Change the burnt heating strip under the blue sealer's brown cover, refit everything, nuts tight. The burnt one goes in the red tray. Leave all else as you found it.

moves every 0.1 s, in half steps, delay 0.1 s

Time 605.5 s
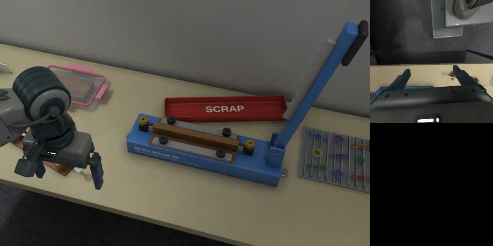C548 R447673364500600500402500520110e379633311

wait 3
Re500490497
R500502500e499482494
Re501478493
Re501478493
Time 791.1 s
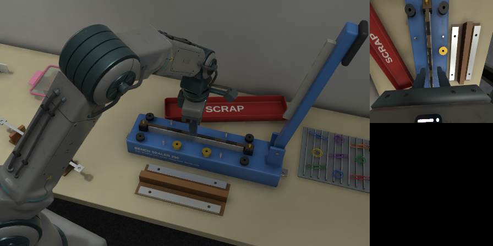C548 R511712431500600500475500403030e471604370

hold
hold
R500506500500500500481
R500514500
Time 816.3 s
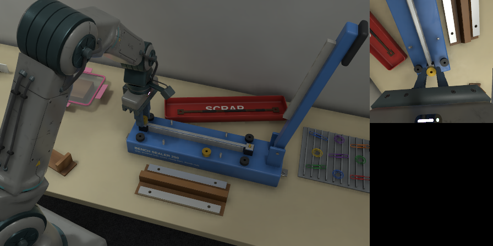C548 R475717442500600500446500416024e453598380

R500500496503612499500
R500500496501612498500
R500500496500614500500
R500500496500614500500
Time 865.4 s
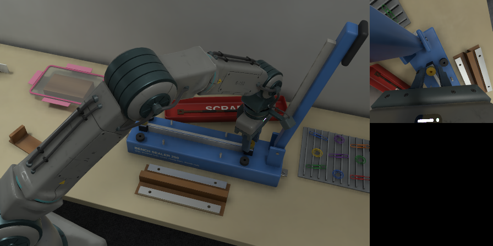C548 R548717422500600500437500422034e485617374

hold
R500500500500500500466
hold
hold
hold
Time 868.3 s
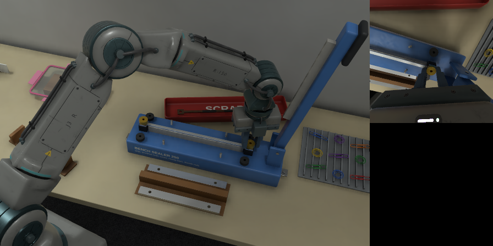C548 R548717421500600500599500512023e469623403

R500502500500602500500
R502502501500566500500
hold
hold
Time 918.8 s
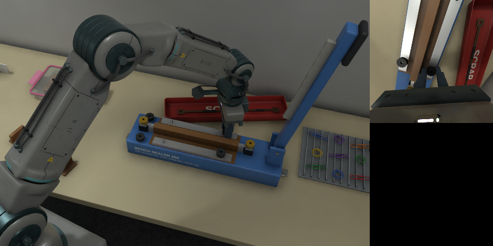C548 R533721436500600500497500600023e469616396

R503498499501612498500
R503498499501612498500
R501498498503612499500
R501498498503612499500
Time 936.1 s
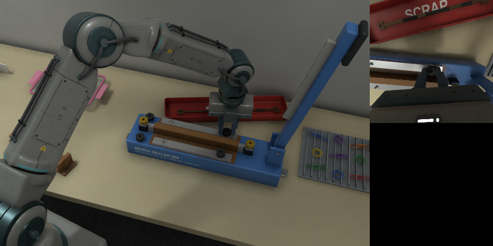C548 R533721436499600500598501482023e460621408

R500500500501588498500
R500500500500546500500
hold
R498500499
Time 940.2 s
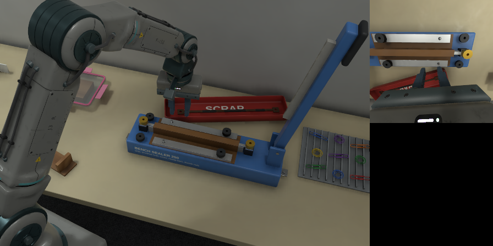C548 R500712445500600500402500517030e455603387

R467500509500390500500
R469500510500390500500
R469500510498390499500
R467502509498390499500
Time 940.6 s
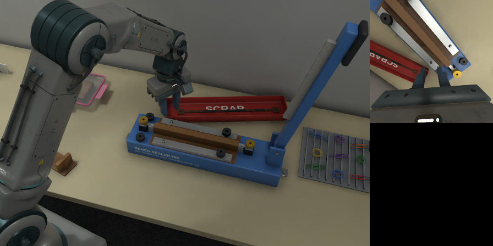C548 R493712447500600500426500433030e457602384

R467502509500390500500
R470500508499390502500
R470500508497390501500
R467502509498390499500
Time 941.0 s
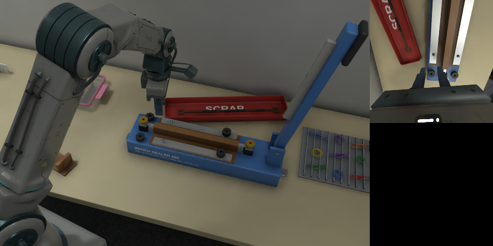C548 R486712449500600500498500400030e460603382

R467502509500394500500
R474500508500412500500
R482500505500436500500
R490500502500466500500
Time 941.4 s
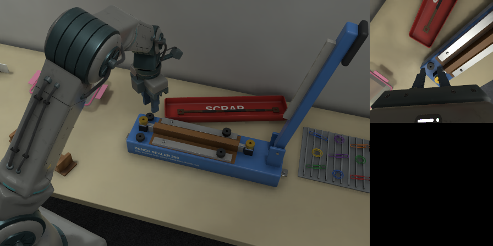C548 R480712451500600500567500425030e463603380

hold
hold
R501510498499502502504
R501520498
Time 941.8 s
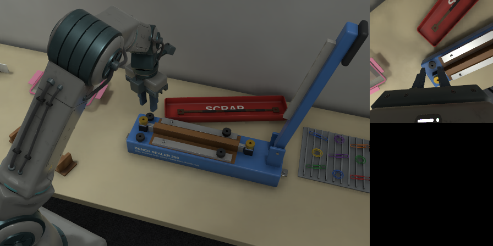C548 R478712452500600500577500436030e464604379

R501532498
R501538498
R502538496
R501532498
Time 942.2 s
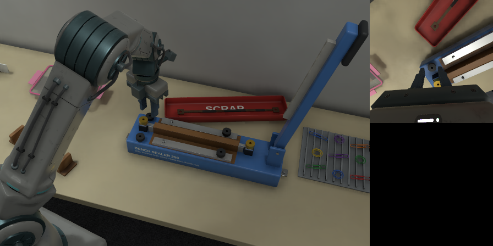C548 R479718451500600500577500436034e466606382

R500520500
R500512500
hold
hold
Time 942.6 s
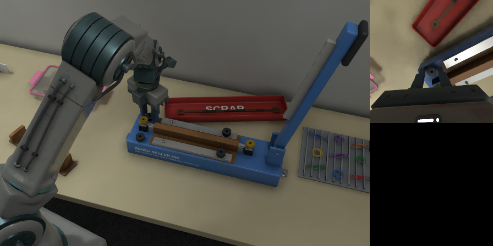C548 R479723451500600500577500436034e468608384

hold
R500500500500500500466
hold
hold
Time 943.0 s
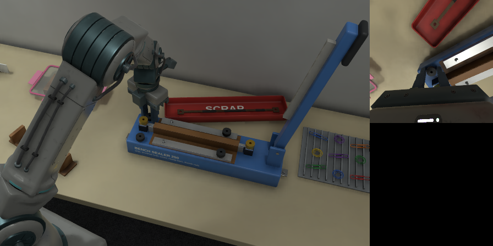C548 R479724451500600500577500436023e468608384

hold
R500492500
R500480500
R505464498501498498500
R515452496501494498500
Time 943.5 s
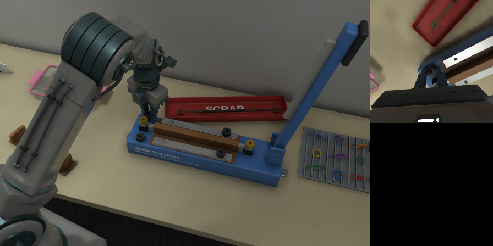C548 R479722451499600500577500436023e467607383

R534454489500486500500
R559472481497478501500
R569488479499476502500
R559498483500480500500
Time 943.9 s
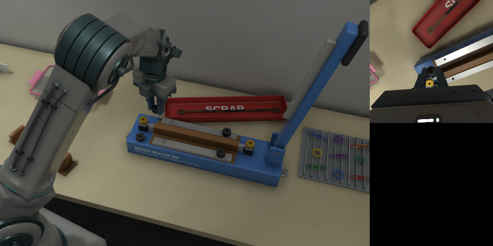C548 R486713449500600500583500444023e468605377

R536500488500486500500
hold
hold
hold
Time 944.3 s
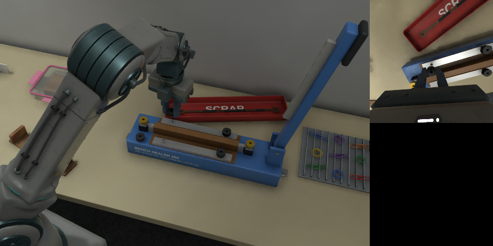C548 R494713446499600500588501453023e472607375

R500500500
R500502500
R500510500
R500518500
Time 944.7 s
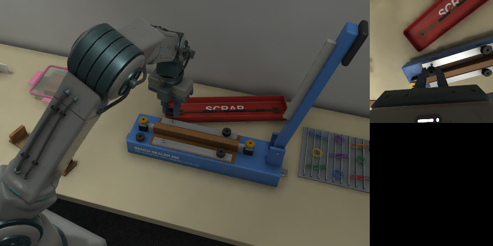C548 R494713446500600500588500453023e472607375

R502522501
R500520500
R500518500
R500518500
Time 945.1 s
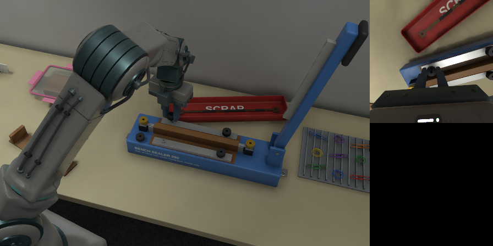C548 R494718446499600500588500453023e473609376

R500516500
R500510500
R500506500
R499502502
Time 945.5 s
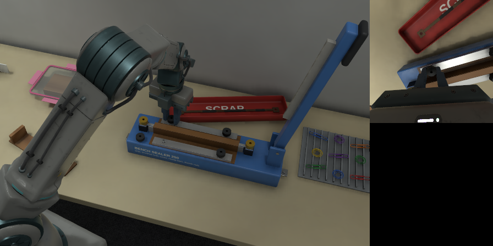C548 R495720446500600500588500453023e474610377

hold
hold
R499502502501546498500
R499502502501592498500
R499502502500612500500
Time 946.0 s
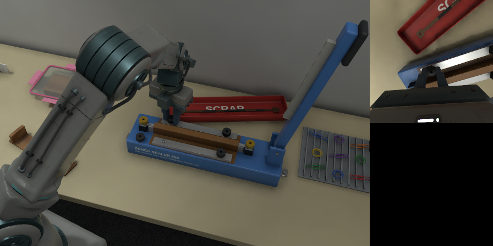C548 R495720446500600500582500442023e473609378

R499502502502612501500
R500502500503612499500
R500500500503614499500
R500500500503614499500
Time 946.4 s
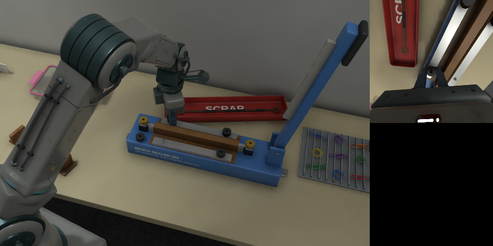C548 R495721446500600500514500401023e467607382

R499500502503612499500
R499500502503612499500
R499500502503612499500
R500500500503612499500
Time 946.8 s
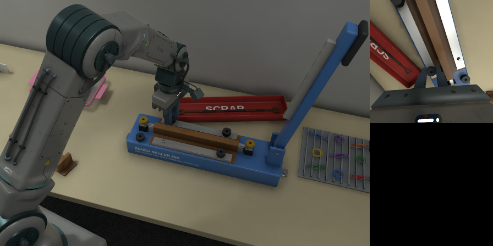C548 R495721446500600500437500423023e461606387

R500500500503612499500
R500500500503612499500
R500500500503612499500
R500500500503612499500
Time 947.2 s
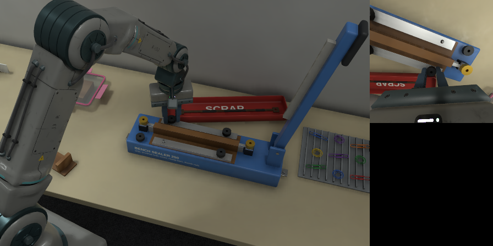C548 R495721446500600500400500494023e455605391

R500500500500612500500
R500500500500612500500
R500500500502612501500
R499500502502612501500
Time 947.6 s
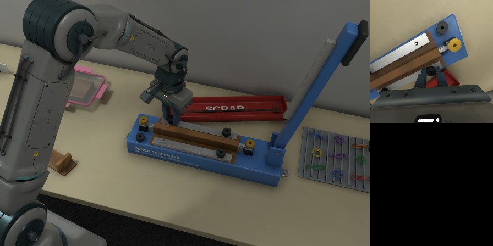C548 R495721446500600500428500569023e450605395

R499500502502612501500
R499500502502612501500e469506525
R499500502503612499500
R499500502503612499500
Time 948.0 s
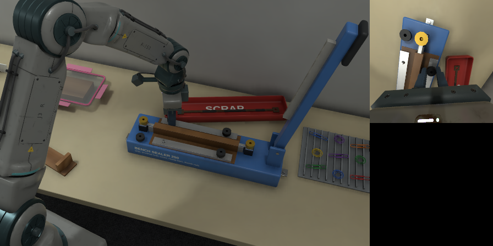C548 R495721446500600499492501600023e444606400

R500500500503612499500
R500500500502612501500
R500500500503612499500
R499500502503612499500
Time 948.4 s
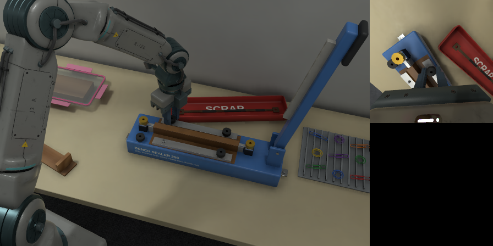C548 R495721446500600499575501566023e438608405

R499500502502612501500
R499500502502612501500
R499500502500612500500
R499500502500612500500
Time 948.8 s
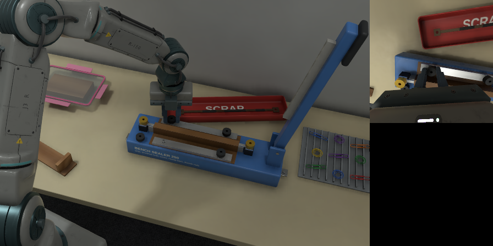C548 R495721446500600500600500490023e432612410

R499500502502606501500
R499500502500566500500
R499500502500524500500
hold
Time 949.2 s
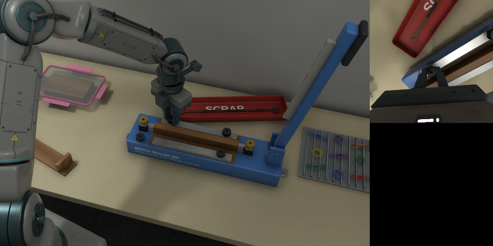C548 R495721446500600500570500429023e426616415

hold
R500500500500500500510
R500500500500500500507
R500500500500492500500
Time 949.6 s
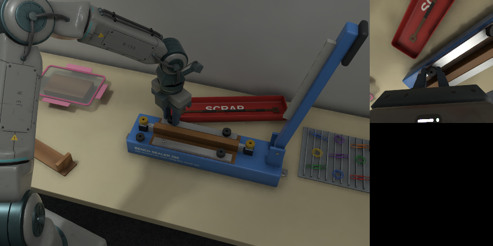C548 R495721446500600500569500427033e426616415

R503500499500452500500
R503500499500412500500
R501500498500392500500
R500498500500388500500
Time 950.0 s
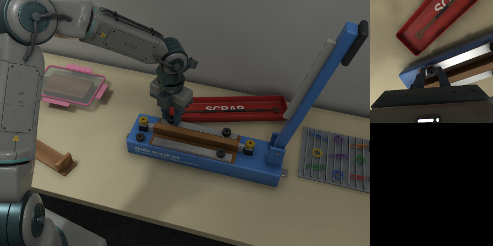C548 R495721446500600500588500453030e429614413

R500498500498388499500
R500500500498388499500
R500500500500388500500
R501500498500388500500
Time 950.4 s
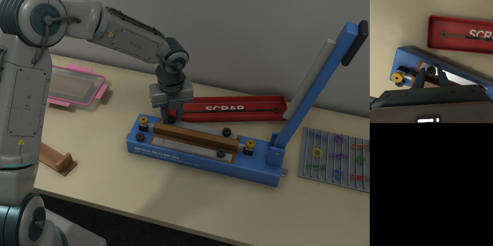C548 R495721446500600499594500533030e435610407

R501500498500388500500
R500500500500388500500
R500498500500388500500
R500498500500388500500
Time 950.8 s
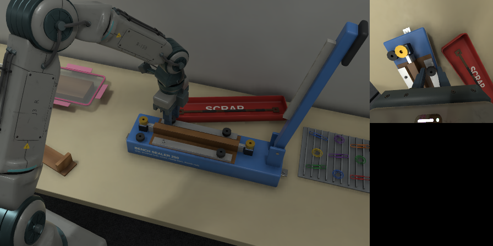C548 R495721446500600500549500587030e441607402

R500500500498388499500
R500500500498388499500
R500500500498388499500
R500500500500388500500
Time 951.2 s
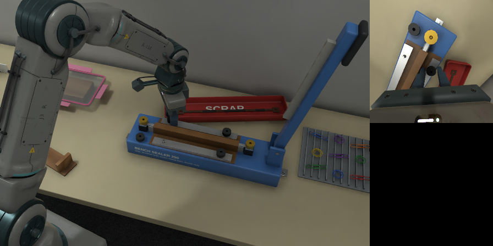C548 R495721446500600500459500591030e447605397

R500500500500388500500
R500500500498388499500
R500500500498388499500
R500500500497388501500
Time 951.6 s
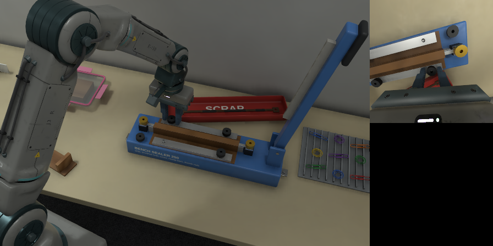C548 R495721446500600500409500542030e453605392

R501500498497388501500
R500500500500388500500
R500500500500388500500
R500500500498388499500
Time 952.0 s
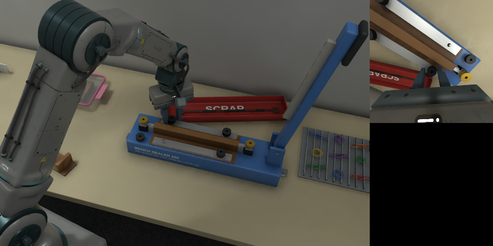C548 R495721446500600500408500462030e459605388

R500500500498388499500
R498500499500388500500
R498500499499390502500
R500500500498388499500
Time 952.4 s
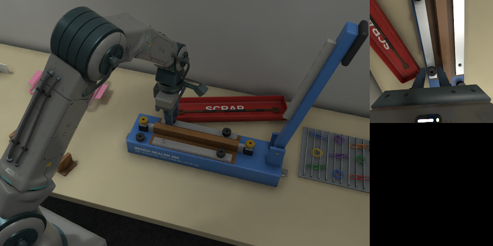C548 R495721446500600500466500406030e464606384

R500502500498388499500
R500500500500388500500
R500500500499388502500
R500500500497396501500
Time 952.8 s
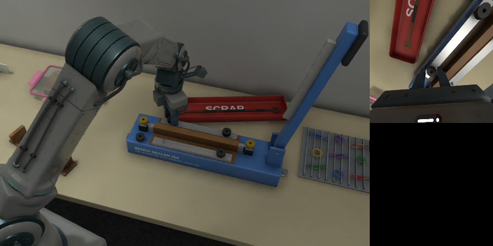C548 R495721446500600500554500416030e471608380

R500500500498434499500
R500500500500476500500
hold
hold
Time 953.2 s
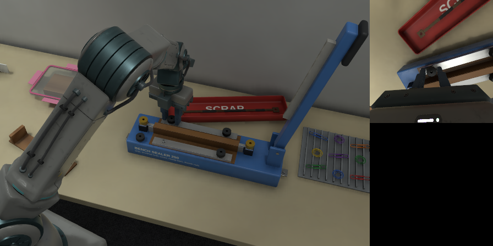C548 R495720446500600500588500453030e475610377

R500500500500500500470
hold
hold
hold
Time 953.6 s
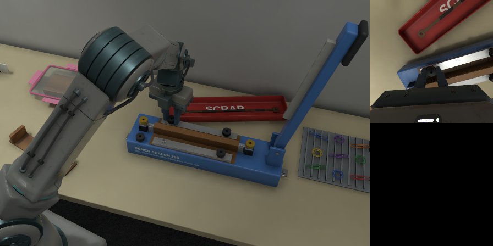C548 R495721446500600500588500453024e475610377

R500500500500508500500
R500500500500546500500
R500500500502588501500
R500500500503608499500e463484523
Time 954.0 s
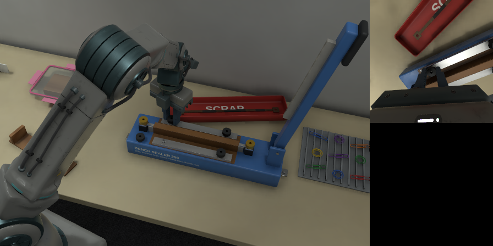C548 R495721446500600500575500434024e474610378

R500500500503612499500
R500500500503612499500
R500500500502612501500
R500500500502612501500
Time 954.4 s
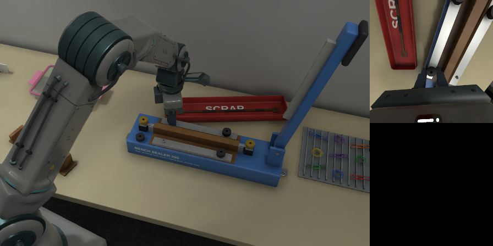C548 R495721446500600500503500400024e467607383

R499500502503612499500
R499500502503612499500
R499500502503612499500
R499500502503612499500
